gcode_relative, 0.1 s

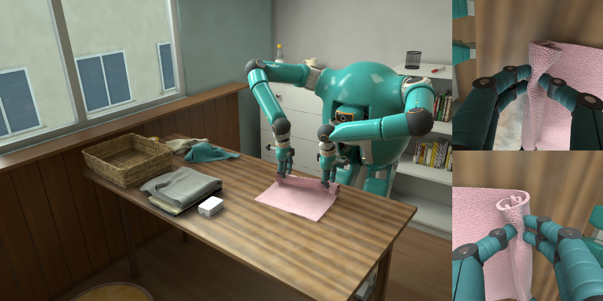R 420 -142 822, -21 -5 -98, -96 -18 21, 6, tips 0 -22 145, 12 2 147, -12 0 146. L 387 43 822, -23 -4 -97, 96 18 -23, 8, tips 0 22 145, 12 -2 146, -12 -4 146. Base. Camera 1603 653 1557, -66 -64 -40, -67 74 -6

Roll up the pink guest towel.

T1 G91 G1 X-3.5 Y-0.2 Z2.0 A-0.8 B3.7 C0.0 S0.2
T1 M100 (middle) 0.0 -1.1 0.0
T2 G91 G1 X-4.3 Y-0.3 Z1.8 A-0.9 B3.7 C0.0 S0.0
T2 M100 (middle) 0.0 1.2 -0.1
